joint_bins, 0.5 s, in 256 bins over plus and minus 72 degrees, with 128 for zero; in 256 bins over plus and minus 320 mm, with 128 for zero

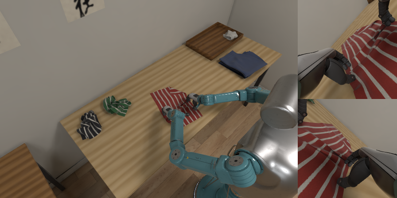R joints 55 24 -70 87 9 -75 78, 583 -139 19, 12 -3 -99, 96 -24 13, 51, tips 15 10 124, 21 76 126, 4 76 125. L joints 56 17 -65 72 20 -52 45, 621 67 18, 12 -3 -99, -96 24 -13, 29, tips 15 -23 124, 22 -67 125, 4 -67 125. Torso joints 299. Base. Camera 78 685 1223, 48 -40 -78, -66 -75 -2

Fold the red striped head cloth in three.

132 125 132 119 145 128 117 52 128 137 127 128 124 127 128 125 127 135 121 128 113 146 121 115 24 128 120 126 128 131 127 128 130 128 128 128 128 128
